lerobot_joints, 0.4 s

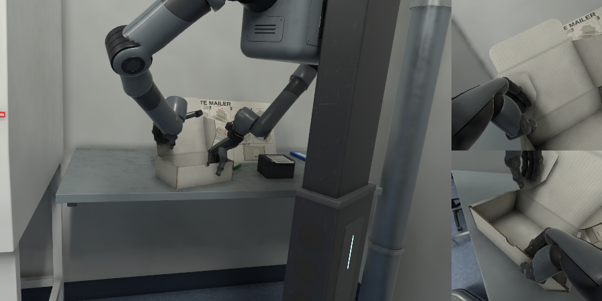R joints 37 56 -100 100 -1 -33 114, 403 -131 844, -22 24 -94, 97 5 -22, 0, tips 18 40 122, 24 55 122, 6 53 122, -13 50 119. L joints 43 34 -90 81 -26 -35 121, 561 -31 934, 23 -31 -92, -94 19 -30, 24, tips 16 -26 123, 25 -68 125, 6 -64 123, -14 -68 121. Torso joints 872. Base. Camera -470 831 1224, 64 -74 -22, -74 -67 8
{"right_j1.pos": 37.2, "right_j2.pos": 55.7, "right_j3.pos": -99.9, "right_j4.pos": 99.8, "right_j5.pos": -0.9, "right_j6.pos": -32.5, "right_j7.pos": 113.7, "right_grip.pos": 0, "right_thumb_x.pos": 18.3, "right_thumb_y.pos": 39.9, "right_thumb_z.pos": 121.8, "right_index_x.pos": 24.2, "right_index_y.pos": 54.8, "right_index_z.pos": 122.2, "right_middle_x.pos": 5.6, "right_middle_y.pos": 53.4, "right_middle_z.pos": 121.9, "right_ring_x.pos": -12.9, "right_ring_y.pos": 50.2, "right_ring_z.pos": 119.4, "left_j1.pos": 43.5, "left_j2.pos": 33.9, "left_j3.pos": -90.3, "left_j4.pos": 80.6, "left_j5.pos": -26.1, "left_j6.pos": -34.9, "left_j7.pos": 121.4, "left_grip.pos": 25, "left_thumb_x.pos": 16.5, "left_thumb_y.pos": -25.6, "left_thumb_z.pos": 123.1, "left_index_x.pos": 25.4, "left_index_y.pos": -68.0, "left_index_z.pos": 124.6, "left_middle_x.pos": 5.6, "left_middle_y.pos": -63.9, "left_middle_z.pos": 123.4, "left_ring_x.pos": -14.5, "left_ring_y.pos": -68.1, "left_ring_z.pos": 120.9, "t1.pos": 871.8, "forward.pos": 0.0, "left.pos": 0.0, "turn_left.pos": 0.0}

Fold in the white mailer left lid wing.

{"right_j1.pos": 36.8, "right_j2.pos": 55.0, "right_j3.pos": -100.3, "right_j4.pos": 98.7, "right_j5.pos": -0.8, "right_j6.pos": -32.1, "right_j7.pos": 113.4, "right_grip.pos": 0, "right_thumb_x.pos": 21.5, "right_thumb_y.pos": 64.0, "right_thumb_z.pos": 110.6, "right_index_x.pos": 23.5, "right_index_y.pos": 41.7, "right_index_z.pos": 116.9, "right_middle_x.pos": 5.6, "right_middle_y.pos": 50.0, "right_middle_z.pos": 120.5, "right_ring_x.pos": -13.1, "right_ring_y.pos": 49.6, "right_ring_z.pos": 119.4, "left_j1.pos": 43.9, "left_j2.pos": 43.0, "left_j3.pos": -94.8, "left_j4.pos": 94.3, "left_j5.pos": -22.1, "left_j6.pos": -35.3, "left_j7.pos": 117.1, "left_grip.pos": 29, "left_thumb_x.pos": 16.6, "left_thumb_y.pos": -25.5, "left_thumb_z.pos": 123.1, "left_index_x.pos": 25.3, "left_index_y.pos": -68.2, "left_index_z.pos": 124.6, "left_middle_x.pos": 5.6, "left_middle_y.pos": -70.9, "left_middle_z.pos": 125.4, "left_ring_x.pos": -14.3, "left_ring_y.pos": -68.2, "left_ring_z.pos": 120.9, "t1.pos": 871.0, "forward.pos": 0.0, "left.pos": 0.0, "turn_left.pos": 0.0}
